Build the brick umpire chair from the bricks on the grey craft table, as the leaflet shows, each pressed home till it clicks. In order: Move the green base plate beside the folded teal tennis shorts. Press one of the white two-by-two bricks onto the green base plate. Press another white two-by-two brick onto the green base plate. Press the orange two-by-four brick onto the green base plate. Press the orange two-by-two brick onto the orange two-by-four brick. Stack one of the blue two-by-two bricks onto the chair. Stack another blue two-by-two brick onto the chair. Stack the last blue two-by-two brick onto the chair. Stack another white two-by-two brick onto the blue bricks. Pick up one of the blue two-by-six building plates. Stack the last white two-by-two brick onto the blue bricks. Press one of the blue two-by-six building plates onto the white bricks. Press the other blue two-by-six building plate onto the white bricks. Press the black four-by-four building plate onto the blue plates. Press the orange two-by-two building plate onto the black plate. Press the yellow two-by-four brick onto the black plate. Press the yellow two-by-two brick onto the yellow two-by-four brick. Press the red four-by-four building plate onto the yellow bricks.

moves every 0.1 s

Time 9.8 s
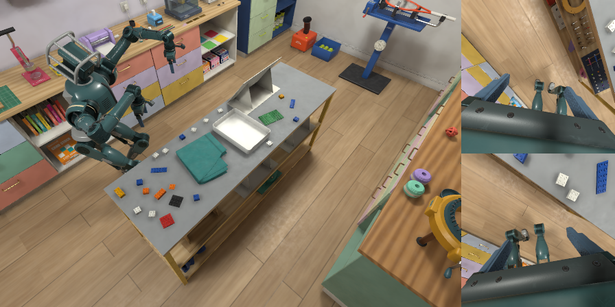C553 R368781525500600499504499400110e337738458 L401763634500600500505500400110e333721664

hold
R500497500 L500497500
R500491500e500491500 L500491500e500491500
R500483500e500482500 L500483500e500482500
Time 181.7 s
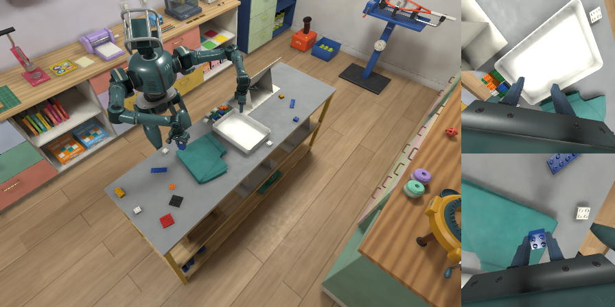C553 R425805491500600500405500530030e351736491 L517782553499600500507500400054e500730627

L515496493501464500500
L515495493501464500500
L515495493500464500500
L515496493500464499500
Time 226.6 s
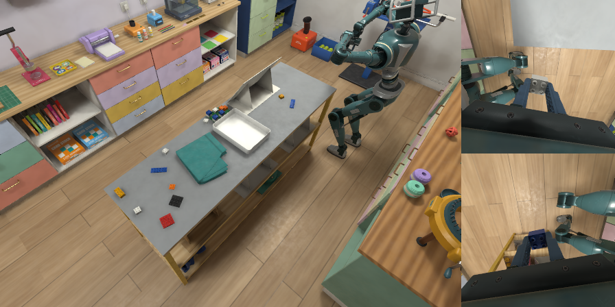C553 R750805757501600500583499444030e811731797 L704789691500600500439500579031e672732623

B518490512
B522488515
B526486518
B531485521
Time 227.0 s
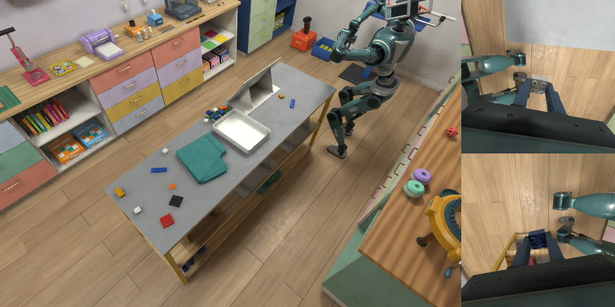C553 R743805766501600500585499448030e802731808 L700789698500600500435500576031e671732628

B535483523
B538480526
B541479528
B545478530
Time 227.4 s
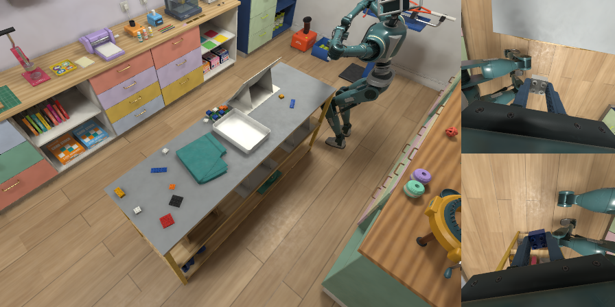C553 R729805780501600500589499455030e786731826 L692788709500600500429500571031e669732636

B548476532
B552474535
B554473536
B556472538
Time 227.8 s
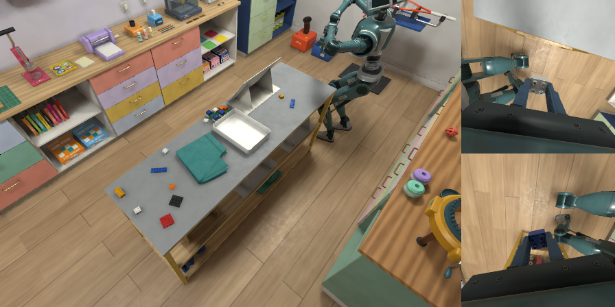C553 R710805797501600500594499465030e762731848 L681789722500600500422500563031e666732647

B558472539
B560471540
B562470541
B563469542
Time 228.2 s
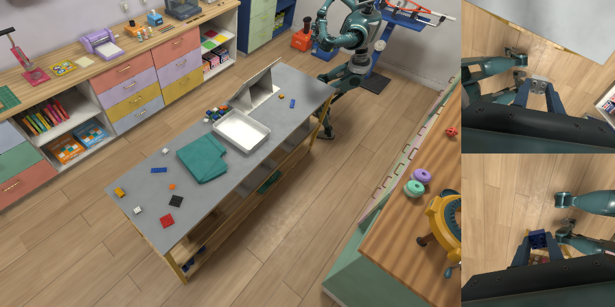C553 R685805814501600500597499477030e731731870 L666789736500600500415500552031e661732659

B565468543
B565468544
B566468545
B566468544
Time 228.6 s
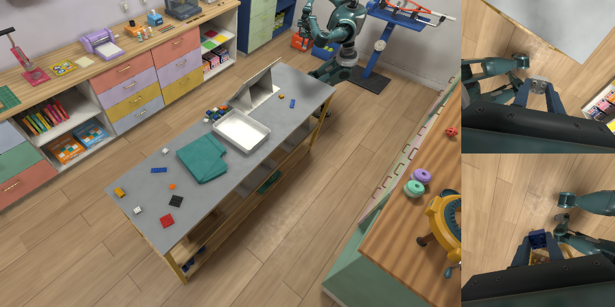C553 R656805828501600500600499491030e694731890 L648789748500600500408500540031e653732671

B567468544
B566468544
B564469543
B564469543
